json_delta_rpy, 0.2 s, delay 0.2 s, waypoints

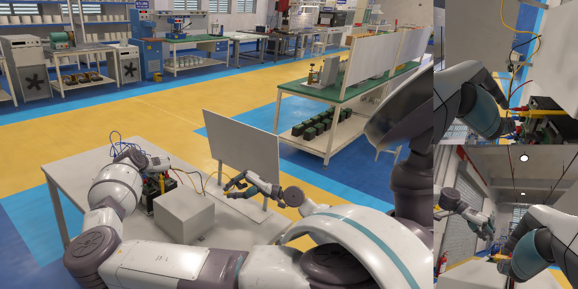R 727 -30 225, 47 71 -52, 65 12 75, 0, tips 21 43 153, 24 70 155, 9 56 79. L 967 190 243, 71 -10 -70, 0 99 -14, 8, tips 21 -38 154, 23 -78 155, 8 -54 93. Base. Camera -108 520 920, 78 -45 -44, -49 -87 3

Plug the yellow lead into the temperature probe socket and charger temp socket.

{"right": {"position": {"x": 51.7, "y": -26.2, "z": -120.9}, "rotation": {"roll": -0.9, "pitch": -0.9, "yaw": -0.1}, "thumb": {"thumb_x": 1.4, "thumb_y": 11.2, "thumb_z": -3.1}, "index": {"index_x": 2.1, "index_y": -13.0, "index_z": -4.4}, "middle": {"middle_x": 0.0, "middle_y": -0.8, "middle_z": 0.5}}, "left": {"position": {"x": -12.8, "y": 75.3, "z": 48.5}, "rotation": {"roll": -0.2, "pitch": 0.3, "yaw": -0.3}, "thumb": {"thumb_x": -0.7, "thumb_y": -0.7, "thumb_z": -0.9}, "index": {"index_x": -0.2, "index_y": 0.2, "index_z": 0.0}, "middle": {"middle_x": -0.2, "middle_y": 0.1, "middle_z": -0.7}}, "base": {"forward": 0.1, "left": 0.2, "turn_left": 0.0}}
